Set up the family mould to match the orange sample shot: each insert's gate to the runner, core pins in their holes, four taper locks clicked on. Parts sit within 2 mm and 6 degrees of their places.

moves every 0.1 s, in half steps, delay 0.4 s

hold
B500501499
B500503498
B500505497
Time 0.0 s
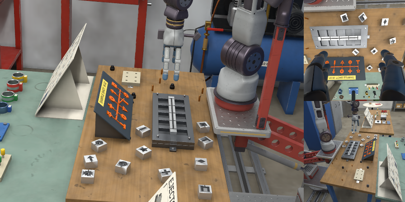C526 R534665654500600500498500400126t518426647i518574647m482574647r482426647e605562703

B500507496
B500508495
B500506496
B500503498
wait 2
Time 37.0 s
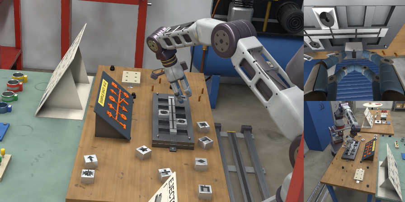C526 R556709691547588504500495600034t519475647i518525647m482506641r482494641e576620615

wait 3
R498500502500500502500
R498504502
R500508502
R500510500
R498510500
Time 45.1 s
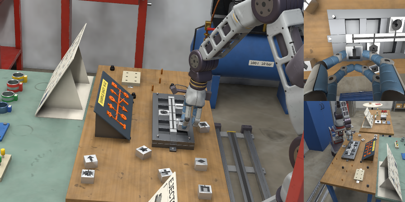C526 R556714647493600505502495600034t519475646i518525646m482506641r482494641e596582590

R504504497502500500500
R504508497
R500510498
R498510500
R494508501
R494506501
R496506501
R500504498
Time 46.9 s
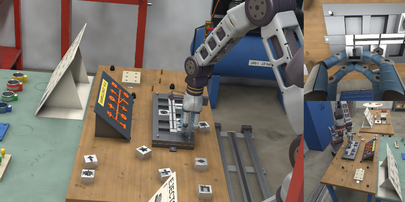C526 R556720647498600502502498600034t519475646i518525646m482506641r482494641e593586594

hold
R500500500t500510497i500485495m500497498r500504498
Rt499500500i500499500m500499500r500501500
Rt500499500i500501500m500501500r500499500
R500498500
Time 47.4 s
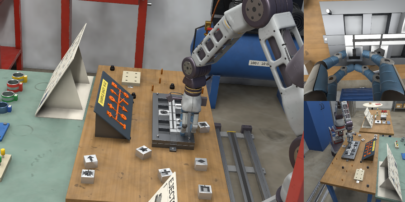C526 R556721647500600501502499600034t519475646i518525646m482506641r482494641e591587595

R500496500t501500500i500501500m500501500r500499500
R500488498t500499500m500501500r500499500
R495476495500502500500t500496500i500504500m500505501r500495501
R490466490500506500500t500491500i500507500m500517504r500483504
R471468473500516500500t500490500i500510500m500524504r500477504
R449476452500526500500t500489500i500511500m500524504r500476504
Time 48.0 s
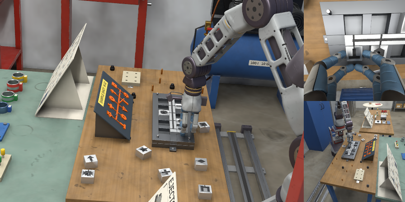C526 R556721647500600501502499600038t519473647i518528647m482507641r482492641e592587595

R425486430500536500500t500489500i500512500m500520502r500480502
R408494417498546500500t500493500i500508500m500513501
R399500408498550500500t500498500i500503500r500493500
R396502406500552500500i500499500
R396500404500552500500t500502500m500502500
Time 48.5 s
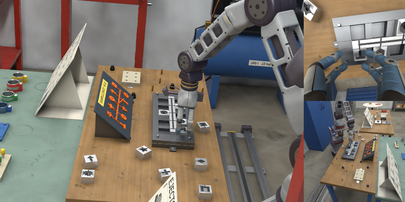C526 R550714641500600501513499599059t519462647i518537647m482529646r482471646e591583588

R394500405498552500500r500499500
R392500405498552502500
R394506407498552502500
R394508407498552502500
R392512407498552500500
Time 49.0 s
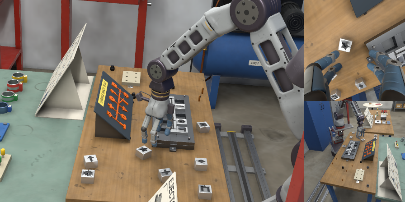C526 R523713617501600501555498583071t519456647i518543647m482542647r482458647e578584576

R393514409498552500500
R398518416500550502500
R415516430500542502500
R433512445498532502500
R460508466498520502500
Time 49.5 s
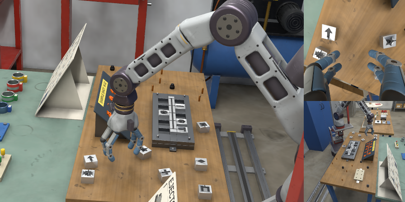C526 R495715592501600501587499549070t519457647i518543647m482543647r482458647e562591565

R479504483
R493502493500502500500
hold
hold
hold
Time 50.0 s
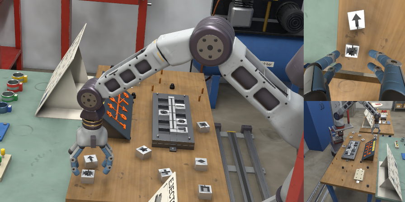C526 R474718575500600500599500516070t519457647i518543647m482543647r482457647e550601557

hold
R500512502500502500500t500503500i500497500m500497500r500503500
R502524500500504500500t500507500i500493500m500493500r500507500
R502532500t500510500i500490500m500490500r500510500
R500528500t500511500i500489500m500489500r500511500
R500522500t500511500i500489500m500488500r500512500
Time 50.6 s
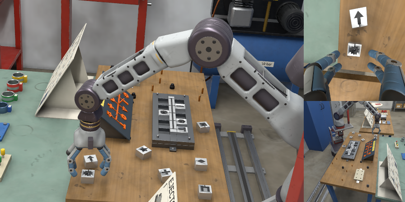C526 R473719574500600500599500515070t519457647i518543647m482543647r482458647e550602556

R500514500t500511500i500489500m500488500r500512500
Rt500511500i500488500m500488500r500511500
Rt500502499i500496499m500497499r500503499
Rt500508496i500487495m500491496r500509496
Rt500516493i500477490m500483492r500517492
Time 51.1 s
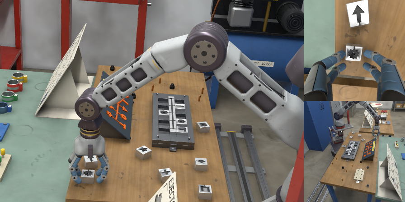C526 R474726574500600500599500514041t519472647i518529647m482528647r482472647e547605557

R500500500t500519493i500475490m500481492r500519492
R500500500t499521493i500473490m500485494r500516494
Rm500492498r500508498
Rm500494498
R500498500
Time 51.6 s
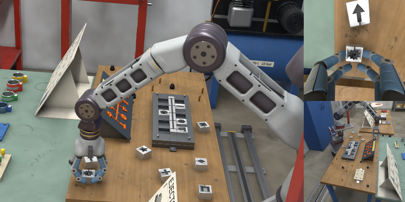C526 R474726574500600500599500514034t519475646i518525646m482510641r482490641e547606557

R503492506
R508484513500496500500
R524464534500488500500
R538446556500480500500t501520493i500472489m500493497
R555434584500472500500
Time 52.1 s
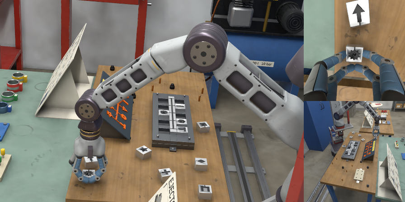C526 R474726574500600500599500514034t518475646i518525646m482506641r482494641e547606557

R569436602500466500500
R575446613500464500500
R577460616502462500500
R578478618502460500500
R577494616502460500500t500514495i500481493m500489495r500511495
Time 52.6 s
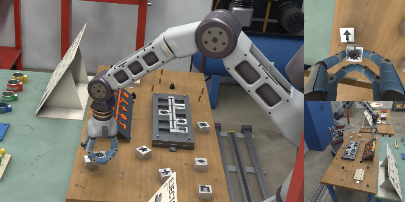C526 R484714589500600500595500530034t519476646i518526646m482506641r482494641e555598562

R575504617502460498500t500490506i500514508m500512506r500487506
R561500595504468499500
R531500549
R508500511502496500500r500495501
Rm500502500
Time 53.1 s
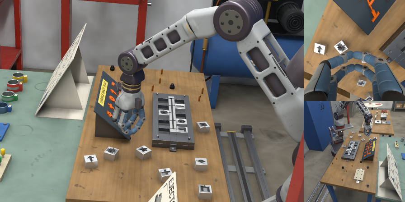C526 R504707620500600500578500562000t519492642i518504640m482506641r482494641e569591576

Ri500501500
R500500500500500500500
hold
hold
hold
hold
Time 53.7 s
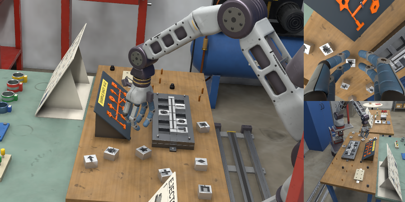C526 R510708630500600502571499570019t519482647i518518647m482518647r482482646e572591582

Rt500498500i500502500m500502500r500498500
R498500498500504500500t500494500i500505500m500505500r500495500
R490500490498514498500t500491500i500508500m500508500r500492500
R480502477495526497500t500490500i500510500m500510500r500490500
R461508462493550495500t500490500i500511500m500511500r500489500
R446514448489572496500t500490500i500512500m500512500r500488500
R434526438487584496500t500489500i500512500m500512500r500488500
R434536438486588498500t500490500i500511500m500510500r500490500
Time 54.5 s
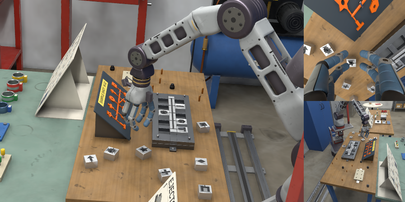C526 R509707629500600501574499567030t519476647i518522647m482523647r482477646e572591581

R442538447486580500500i500507500m500507500r500493500
R454532459490562502500
R471522475494538501500
R486512488496520501500
R495504497
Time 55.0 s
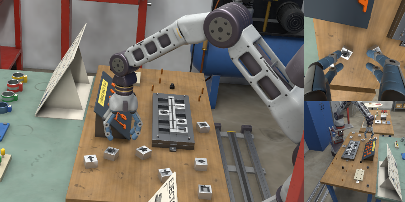C526 R495713615501600491600500509063t519460647i518540647m482539647r482461647e562598579

hold
hold
hold
hold
R500512500t500503500i500497500m500497500r500504500
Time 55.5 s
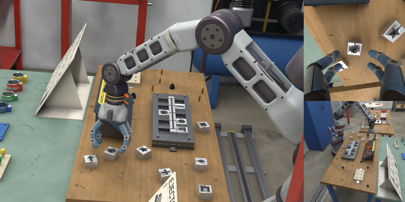C526 R488718609497599486597500476070t519457647i518543647m482543647r482457647e558602579

R502524498500502500500t500507500i500493500m500493500r500507500
R502530498t500510500i500490500m500490500r500510500
R502528498t500511500i500489500m500489500r500511500
R500524500t500511500i500488500m500488500r500511500
R500514500t500511500i500488500m500488500r500512500
R500506500i500488500m500488500r500512500
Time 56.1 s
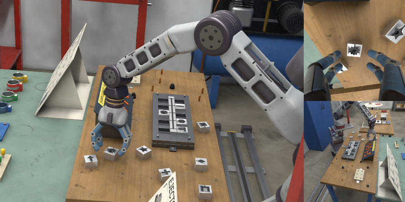C526 R488721608497599486597500475061t519462647i518539647m482539647r482462647e557603579

Rt500504499i500496499m500496499r500504499
Rt500511496i500486495m500490496r500510496
Rt499518493i500477491m500482492r500518492
Rt499520493i500474490m500481492r500519492
Rt500522492i500471489m500485494r500515494
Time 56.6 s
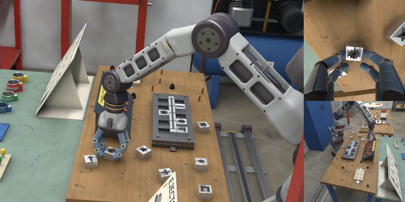C526 R488725608496599486597500475036t519473648i518526648m482522647r482479647e556605580

Rm500493498r500507498
hold
Rm500493497
R500494502
R503484504
R513462516500492500500
R524442530500482500500
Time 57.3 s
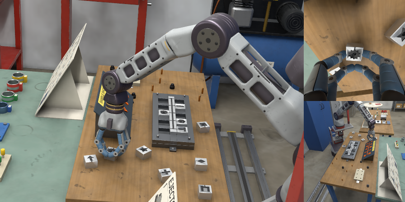C526 R488726608496599486597500475034t519475647i518525647m482506641r482494641e556606580

R543430558500466500500
R561428583500452500500
R577434602502442500500
R582444610502438500500
R585464615502434500500
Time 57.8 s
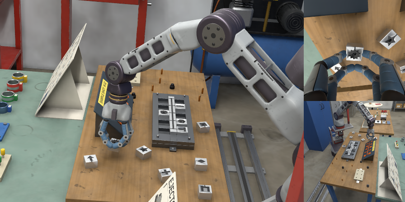C526 R492717613498599485599500484034t519475647i518525647m482506641r482494641e559602581

R585482617504434497500
R585494617504434497500
R584498619504434499500
R584502619504434499500
R582502620504434501500
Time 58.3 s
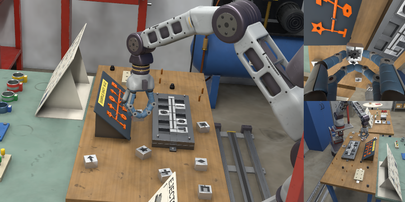C526 R513703641505599487592500539034t519475647i518525647m482506641r482494641e571598591

R582510620506432501500
R582518622506432501500
R578528618506434501500
R575532615507438503500
R564530597505448503500
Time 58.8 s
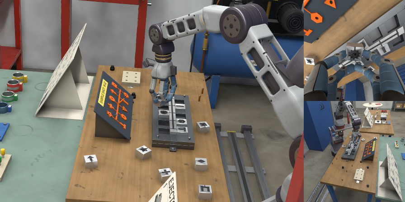C526 R536704674511599495553498585034t519475647i518525647m482506641r482494641e579604605

R548526577505458503500
R528516546502474502500
R514506522502488500500
R503502508
R500500502502498502500
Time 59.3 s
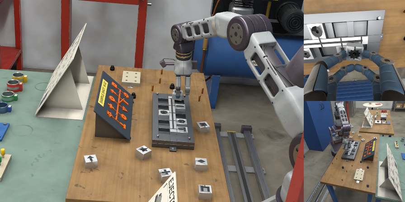C526 R555711703509599504501496600034t519475647i518525647m482506641r482494641e588615620

hold
hold
hold
hold
hold
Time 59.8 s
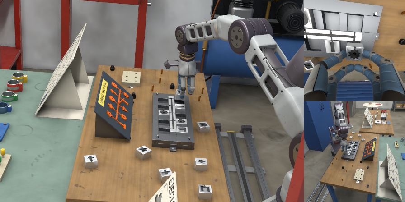C526 R558713708508599507492494599034t519475647i518525647m482506641r482494641e590619623

hold
hold
R500498498
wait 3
R500500500
R502504500
R502508498
R502510498
R500510500
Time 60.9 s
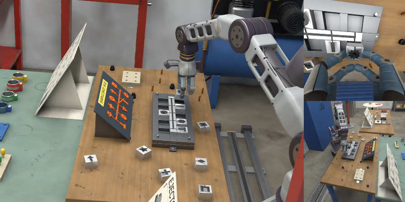C526 R558713708508599507492494599034t519475647i518525647m482506641r482494641e590618623

R496508501
R494506501
R496506499
R498504500
R500504498
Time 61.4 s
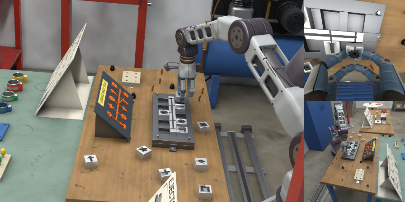C526 R558716707508599507492494599034t519475647i518525647m482506641r482494641e590619623

R499504496
R498504498497500496500
R498506500495500493500
R498510502493500493500t500520493i499470488r500507497
R498508502493500493500
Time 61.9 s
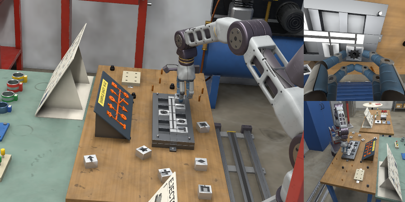C526 R557718707508599507492494599034t519476647i518526647m482506641r482494641e590620623

R498508500495500495500
R498506500497500496500
hold
hold
hold
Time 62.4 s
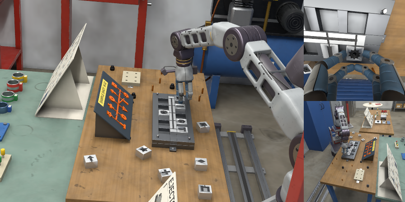C526 R557720708514599502492499600034t519476647i518526647m482506641r482494641e588626625

R500502500t500515495i499477492m500495497r500505497
R500500500t500505499i500492498m500498499r500502499
Rt500499500i500501500m500501500r500499500
hold
R500496500t500499500m500501500r500499500
R502488498500496500500i500501500m500501500r500499500
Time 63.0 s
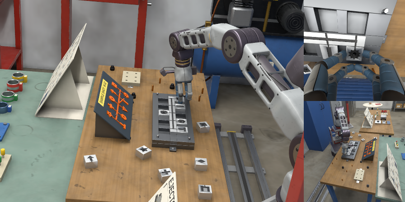C526 R557721708515599502492500600034t519475647i518526647m482506641r482494641e587628626

R504474489500486498500t500497500i500502500m500503500r500497500
R511464480501474496500t500494500i500506500m500511503r500489503
R518466464503454491500t500496500i500505500m500517504r500483504
R526474451504434489500i500502500m500516504r500483504
R528486438506418487500t500501500i500499500m500512503
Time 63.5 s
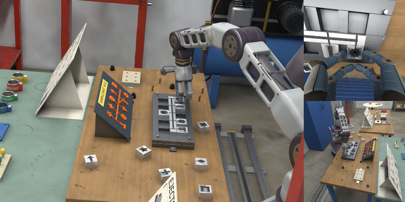C526 R557719707515599502489500599039t519473647i518529647m482508641r482492641e587627626

R530494430508410486500i500497500r500493502
R530500426510408488500
R532502425512408490500m500502500
R531510423513410492500r500499500
R529516424513414494500
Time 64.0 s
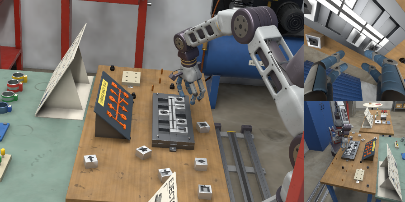C526 R563712695519597516438500578047t519469647i518532647m482527646r482473646e590607615

R525520435512426498500
R520518450508442501500
R513514469504464499500
R505508483502484500500
R501506494500494500500
